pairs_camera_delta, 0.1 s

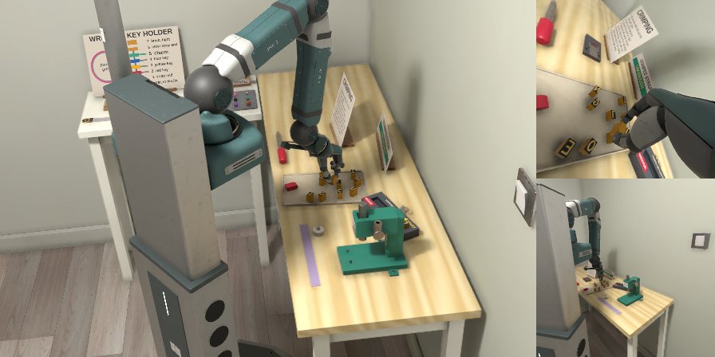R 192 -5 2080, 16 86 49, 64 -47 61, 8, tips 15 30 124, 16 63 125, 7 44 68. Base. Camera 1275, -7 -82 -57

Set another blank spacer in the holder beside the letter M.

position x=+47 y=+23 z=-38 rotation rx=-0.1 ry=+6.6 rz=+6.3 grip=-8 thumb thumb_x=+0 thumb_y=+4 thumb_z=-1 index index_x=+0 index_y=-4 index_z=-1 middle middle_x=+0 middle_y=+0 middle_z=+0 | base forward=+0 left=+0 turn_left=+0.0
